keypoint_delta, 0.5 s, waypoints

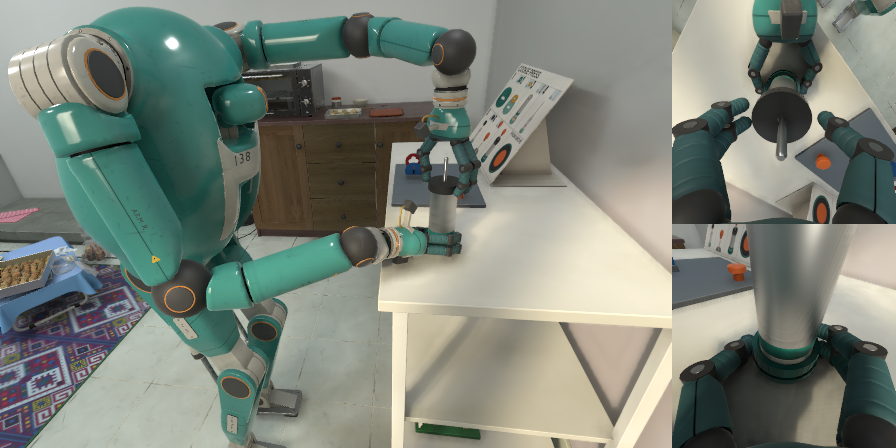R 200 409 674, 79 28 55, 60 -12 -79, 63, tips 0 -40 145, 12 36 147, -12 42 147. L 198 280 674, 0 100 -1, -54 1 84, 75, tips 0 47 145, 12 -46 147, -12 -45 146. Base. Camera 1205, -3 47 88, 100 7 0

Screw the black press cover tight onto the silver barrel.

R500501500509498488491501512t500505500i500499500m500493500 L499501498453499437547501564t500500500i500500500m500500500
